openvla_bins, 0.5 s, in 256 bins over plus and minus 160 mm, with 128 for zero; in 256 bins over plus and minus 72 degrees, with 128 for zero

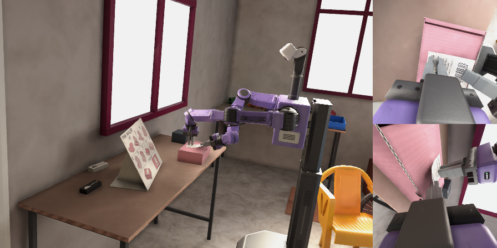R 108 132 2199, -80 23 55, -34 -93 -11, 0. L 29 123 2234, 0 84 55, 96 15 -23, 12. Base. Camera 731, 9 -97 -23

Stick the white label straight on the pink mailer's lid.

128 128 128 128 128 128 33 128 128 128 128 128 128 33 128 128 128
